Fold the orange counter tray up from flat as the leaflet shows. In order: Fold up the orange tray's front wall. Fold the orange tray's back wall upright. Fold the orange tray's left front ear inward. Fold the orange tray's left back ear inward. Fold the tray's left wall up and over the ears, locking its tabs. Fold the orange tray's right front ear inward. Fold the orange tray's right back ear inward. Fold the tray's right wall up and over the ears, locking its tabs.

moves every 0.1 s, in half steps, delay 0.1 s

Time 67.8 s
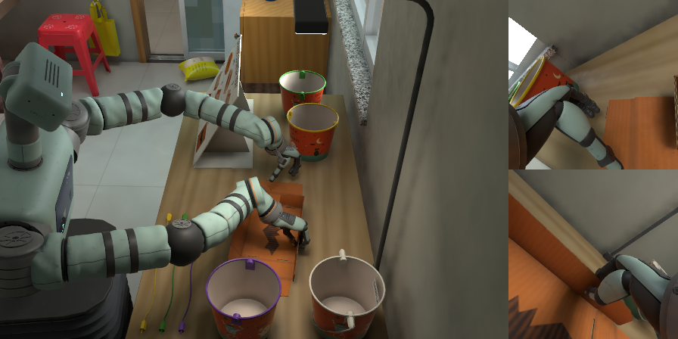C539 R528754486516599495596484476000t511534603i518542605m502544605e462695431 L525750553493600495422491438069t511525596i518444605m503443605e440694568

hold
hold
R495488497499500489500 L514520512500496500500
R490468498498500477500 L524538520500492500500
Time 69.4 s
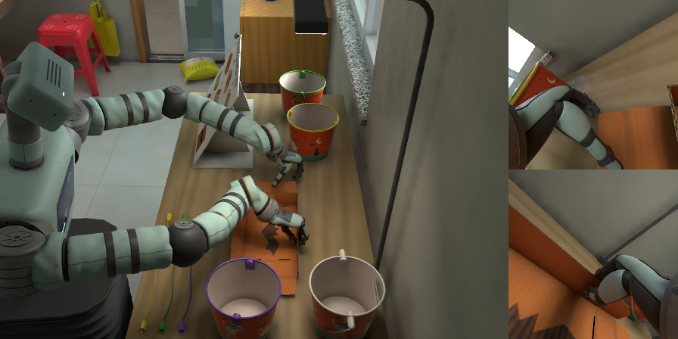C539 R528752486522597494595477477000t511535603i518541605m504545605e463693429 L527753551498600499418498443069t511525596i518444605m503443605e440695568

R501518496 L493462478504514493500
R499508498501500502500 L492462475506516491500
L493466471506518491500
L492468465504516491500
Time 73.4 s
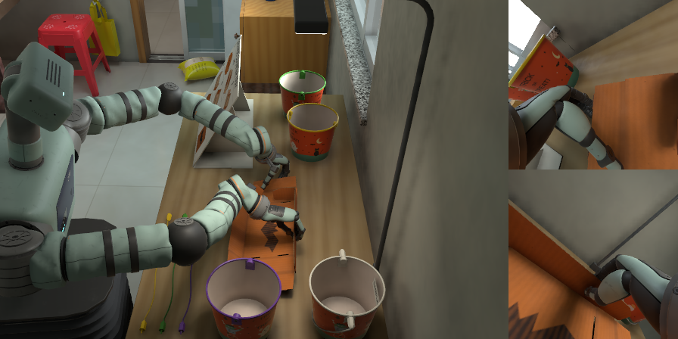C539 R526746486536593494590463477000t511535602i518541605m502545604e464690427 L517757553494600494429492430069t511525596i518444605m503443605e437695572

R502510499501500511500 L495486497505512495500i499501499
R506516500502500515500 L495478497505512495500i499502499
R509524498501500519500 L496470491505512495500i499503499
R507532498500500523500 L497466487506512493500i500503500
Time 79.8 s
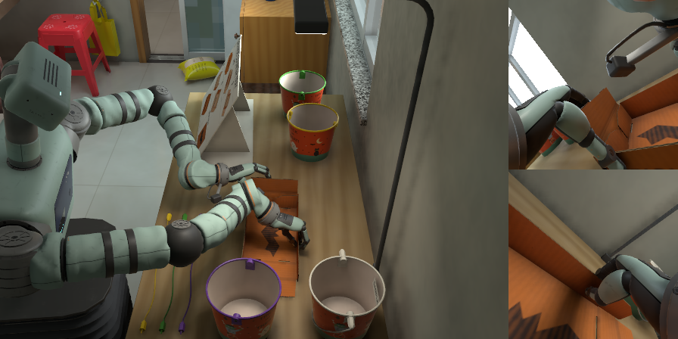C539 R528755486522598495595478477000t510535602i518541605m501545605e462695430 L505740528564576509430563466072t514527595i514441604m503443605e427701580

L507502487500528508500t489496500e495462513
L508504485501532513500t494496501e495456513
L508504485502534515500t499498501e496458509
L508508485501532519500t504498502
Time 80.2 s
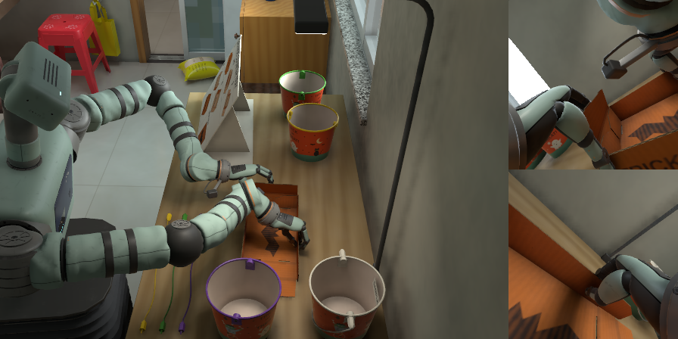C539 R528755486522598495595478477000t510535602i518541605m501545605e462695430 L506741525560580496421559482069t502524595i514441604m503443605e426694583

L510510484502528523500t508498502
L510510484504524526500t511499502
L510512484505522528500t512502500
L510514486505520530500t508502500
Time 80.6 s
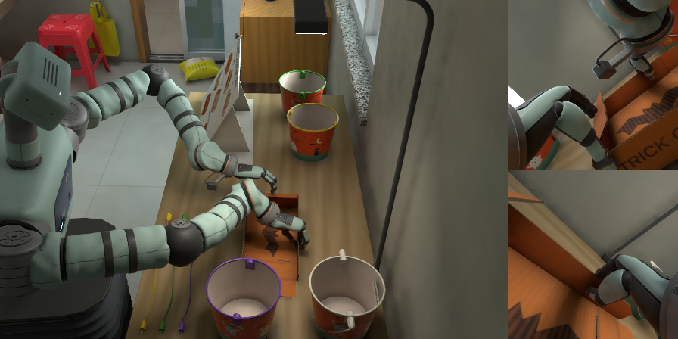C539 R528755486522597495595478477000t510535602i518541605m501545605e462695430 L507744523544589487411545501068t507522597i514441604m503443605e426686583

L509514488506514533500t502503499
L509516490510506533500t499501499m501499501
L510518492514502534500t495500499m501498502e544446449
L509520496515498533500t495501498m501498503e543450445
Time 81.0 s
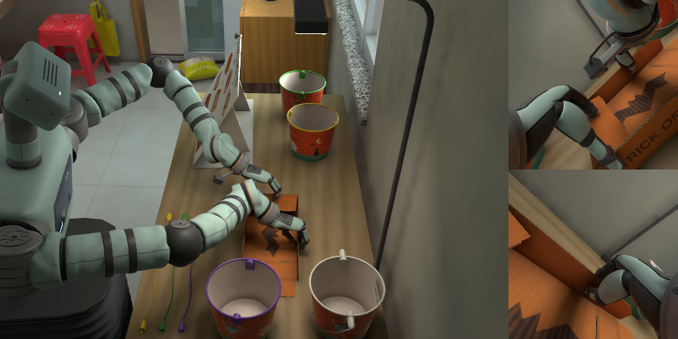C539 R528755486522597495595478477000t510535602i518541605m501545605e462695430 L508747521521597488404523513070t512525597i514441604m503444605e432676578

L508518502514502528500t500502499
L503512503512516519500t503501500m500498502
L499508504510528511500
L497506505506534508500
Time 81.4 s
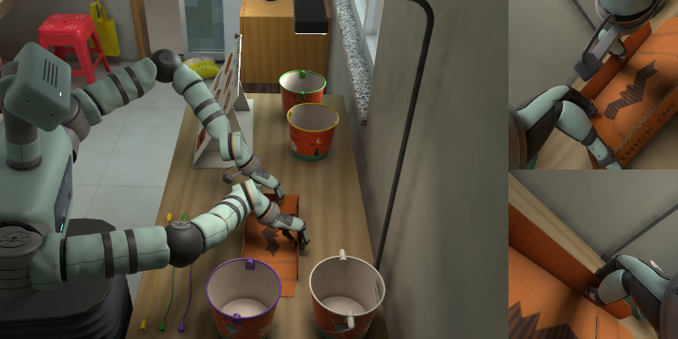C539 R528755486522598495595478477000t510535602i518541605m501545605e462695430 L509750521501600497402502520073t513527595i515441604m504442607e439667568

L497506503506536508500t494498501m499502497
L499506504506536508500t492496502m498502497
L497504503506536508500t489495501m498502497
L495506503506536508500t489497499m499504496
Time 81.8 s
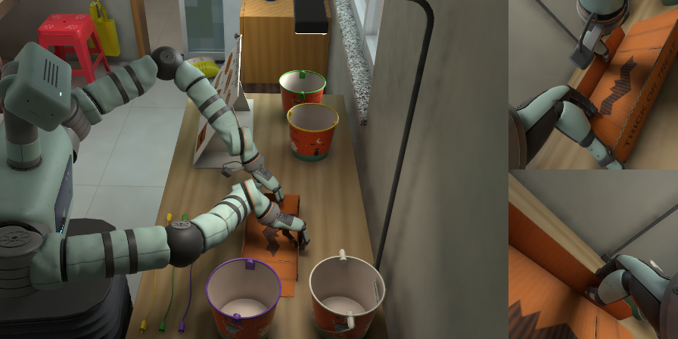C539 R528755486522597495595478476000t511535602i518542605m501545605e462695430 L508751522496600502411496545070t511525597i514441604m503442605e440664566

L495506505506536508500t491500497m500505497
L495506505506536508500t497502498m502505499
L495506503506536508500t508503500m501499503
L500504502506536508500m502499503
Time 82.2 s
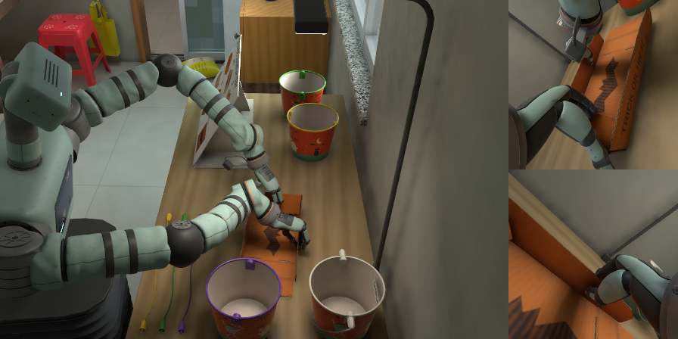C539 R528755486522597495595478476000t511535602i518542605m501545604e462695430 L507752523493599508426489567067t501523595i514441604m503445602e439672569

L503504503507536506500m502498503
L505504503509536504500m501497503
L505502503509536504500m500497503
L507500504507534504500m499498502
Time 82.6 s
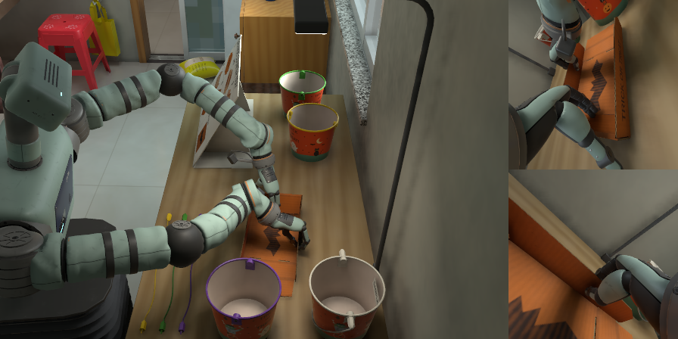C539 R528755486522597495595478476000t511535602i518542605m501545604e462695430 L508753524492598516448482584071t511526596i515441604m505443606e441678568

L507500504507534504500m498500499
L505502503508536502500m497502497
L505500503508534502500
L505500503507530504500m499503497e518506469
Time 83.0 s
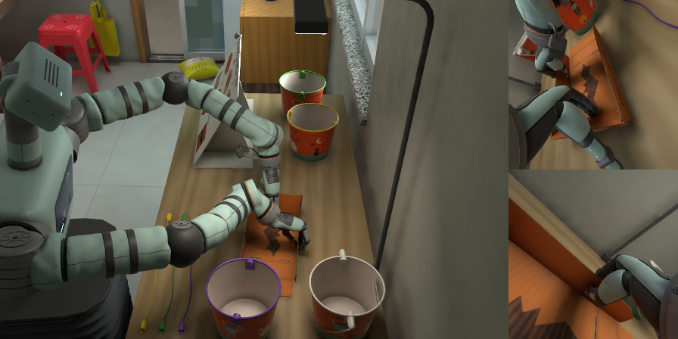C539 R528755486522597495595478476000t511535602i518542605m501545604e462695430 L509753525495597523473476593072t511526596i514441604m503441607e444683564

L505500503507526504500m501506496
L505500503506522501500m502507496
L504500501504516501500m503508498
Lm503506500
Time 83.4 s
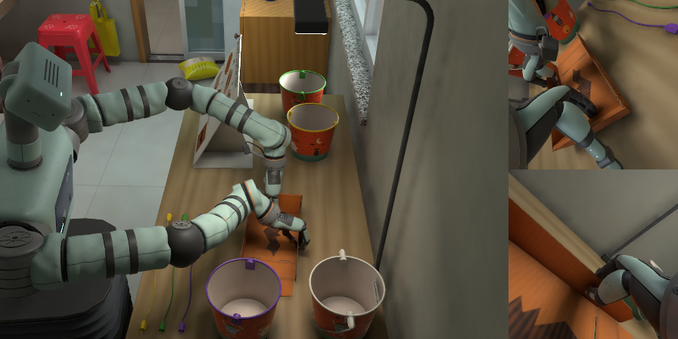C539 R528755486522597495595478476000t511535602i518542605m501545604e462695430 L511753526499596528494472596070t511526596i514441604m502444603e447684559

Lm503505502
Lm502502502
Lm500499503
Lm498495503
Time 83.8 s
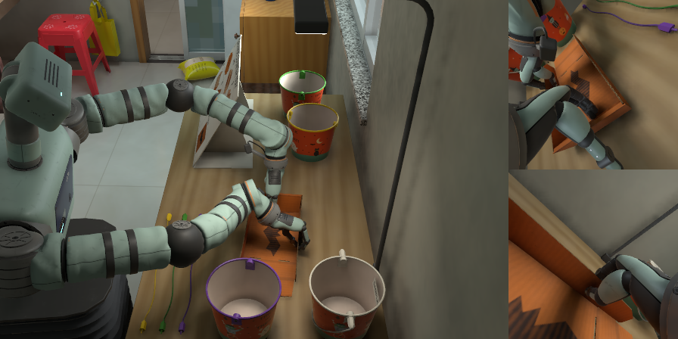C539 R528755486522597495595478476000t511535602i518542605m501545604e462695430 L511753527499596529497471596068t511526596i515443604m506447605e447684558

Lt500498501i503508501m498501501
Lt501492505i503509500m499498499
Lt502483508i502511499m499498498
Lt502483506i500513496
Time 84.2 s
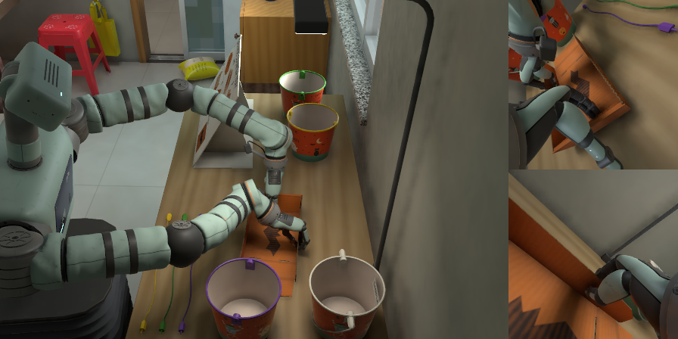C539 R528755486522597495595478476000t511535602i518542605m501545604e462695430 L511753527499596529497471596064t511523598i517448605m504444607e447684558

Lt503475506i500500501m500507499
Lt503468504m500513496
Lt503468500m501514495
Lt504468497i499514494m501514493
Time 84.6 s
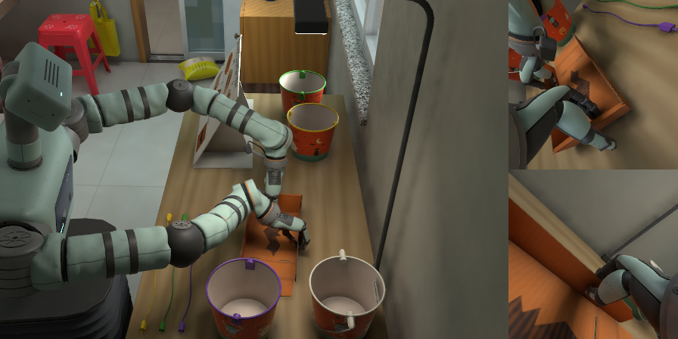C539 R528755486522597495595478476000t511535602i518542605m501545604e462695430 L511753526499596529497471596034t514496606i518451605m503447605e447684558

L500498502t504470493i499513495m501515492
Lt503471490m500515491
L498500500502500500500t502471489i499514492m500514492
Lt502474490i499515492
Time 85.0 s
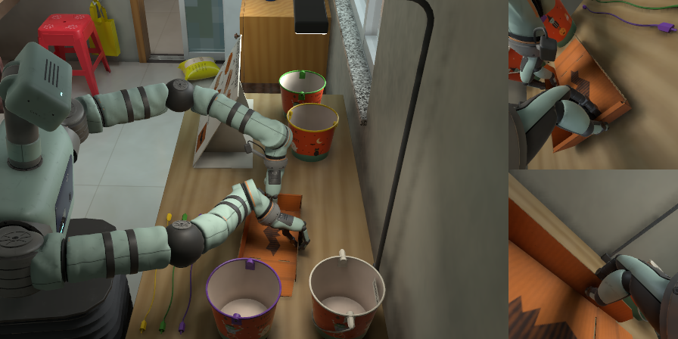C539 R528755486522597495595478476000t511535602i518542605m501545604e462695430 L511753527499596529497471596008t516474605i518456603m503453603e447684558

L501498494i499514491m502508495
Li499514491
Lm499508495
hold
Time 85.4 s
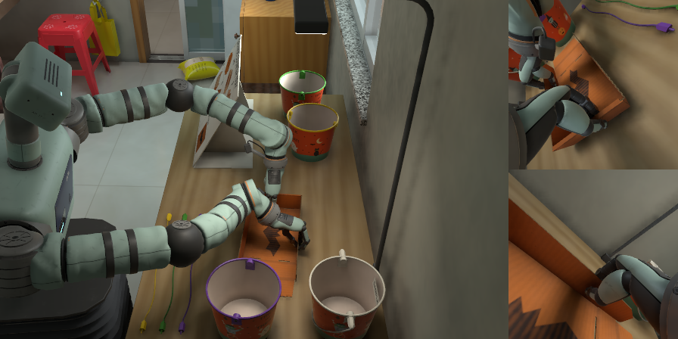C539 R528755486522597495595478476000t510535602i518542605m501545604e462695430 L511753527499596529498471596002t517472605i518459601m505456601e447684558

hold
Li499502499
L501502496i498504498
L501504496i498507497
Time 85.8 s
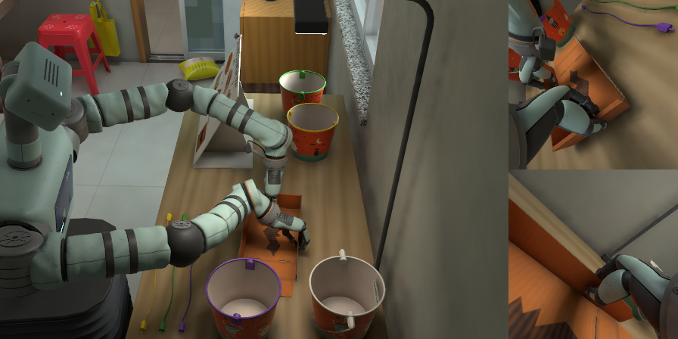C539 R528755486522597495595478476000t510535602i518542605m501545604e462695430 L511753527499596529498471596002t517473605i518459601m504456601e447684558

Li499511496
Li500512495
Li501513493
Li501514492m500509495
